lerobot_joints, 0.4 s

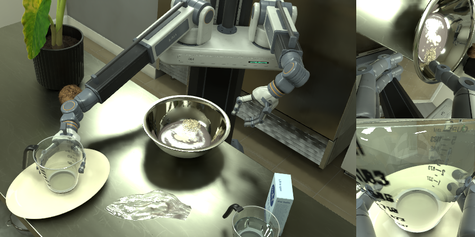R joints 43 73 242 95 -43 -16, 756 -600 71, 99 0 -16, 0 -100 1, 109, tips 0 -63 146, 12 66 147, -12 61 147. L joints -4 96 113 35 -97 89, 559 -7 157, -9 -57 -82, -14 -81 57, 42, tips 0 30 145, 12 -29 147, -12 -29 147. Torso joints 696. Camera 1806 -327 1144, -78 6 -63, 2 100 7
{"right_j1.pos": 42.8, "right_j2.pos": 72.8, "right_j3.pos": 241.5, "right_j4.pos": 95.5, "right_j5.pos": -42.5, "right_j6.pos": -16.3, "right_grip.pos": 87, "right_thumb_x.pos": 0.0, "right_thumb_y.pos": -62.7, "right_thumb_z.pos": 145.7, "right_index_x.pos": 11.5, "right_index_y.pos": 66.3, "right_index_z.pos": 147.5, "right_middle_x.pos": -11.5, "right_middle_y.pos": 61.3, "right_middle_z.pos": 147.1, "left_j1.pos": -4.1, "left_j2.pos": 95.6, "left_j3.pos": 113.5, "left_j4.pos": 35.2, "left_j5.pos": -97.4, "left_j6.pos": 88.7, "left_grip.pos": 33, "left_thumb_x.pos": 0.0, "left_thumb_y.pos": 30.3, "left_thumb_z.pos": 145.5, "left_index_x.pos": 11.5, "left_index_y.pos": -28.6, "left_index_z.pos": 146.8, "left_middle_x.pos": -11.5, "left_middle_y.pos": -28.5, "left_middle_z.pos": 146.8, "t1.pos": 696.3}

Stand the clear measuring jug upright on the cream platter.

{"right_j1.pos": 42.8, "right_j2.pos": 72.1, "right_j3.pos": 245.9, "right_j4.pos": 96.5, "right_j5.pos": -42.2, "right_j6.pos": -17.0, "right_grip.pos": 75, "right_thumb_x.pos": 0.0, "right_thumb_y.pos": -31.3, "right_thumb_z.pos": 146.2, "right_index_x.pos": 11.5, "right_index_y.pos": 43.0, "right_index_z.pos": 150.9, "right_middle_x.pos": -11.5, "right_middle_y.pos": 37.8, "right_middle_z.pos": 148.5, "left_j1.pos": -4.1, "left_j2.pos": 95.5, "left_j3.pos": 114.2, "left_j4.pos": 35.2, "left_j5.pos": -97.4, "left_j6.pos": 88.7, "left_grip.pos": 33, "left_thumb_x.pos": 0.0, "left_thumb_y.pos": 30.4, "left_thumb_z.pos": 145.4, "left_index_x.pos": 11.5, "left_index_y.pos": -28.3, "left_index_z.pos": 147.0, "left_middle_x.pos": -11.5, "left_middle_y.pos": -28.3, "left_middle_z.pos": 147.0, "t1.pos": 696.3}
